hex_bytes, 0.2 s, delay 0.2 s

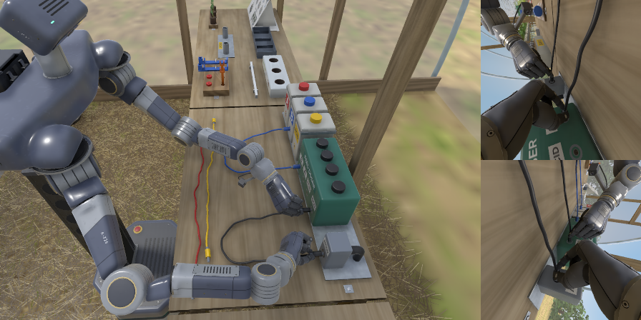R 199 790 386, 81 58 11, -13 0 99, 0, tips 17 37 124, 18 55 126, 7 43 65, -10 41 59, -21 40 53. L 192 791 536, 82 57 -1, 2 0 100, 0, tips 17 -36 124, 17 -55 125, 6 -44 67, -10 -40 59, -21 -40 54. Base. Camera 845, 0 72 69, 100 0 0

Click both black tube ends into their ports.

7DC7EC82C800800800FFF80880F7F380080080080080A7EA80180C7F78008008007D4819824800800800FFF7FA8498187F57B281A80080981E7F480380F80A80C80E800800800
